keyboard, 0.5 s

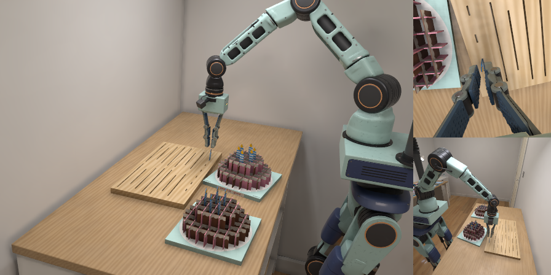R 50 572 1375, 0 100 1, -95 0 31, 10. Base. Camera 669, 2 37 93, 100 -6 0

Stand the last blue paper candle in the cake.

> f22 w1 k1
